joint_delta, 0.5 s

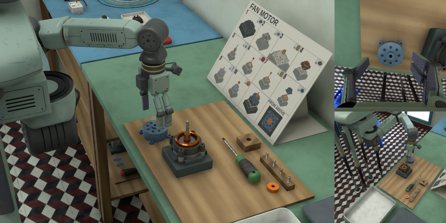R joints -93 98 75 132 74 96 -49, 536 147 79, 0 0 -100, 14 -99 0, 94. Torso joints 601. Base. Camera 122 -944 864, 32 77 -55, 92 -38 0

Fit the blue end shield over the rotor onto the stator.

R501486534509534483496500 B500500500
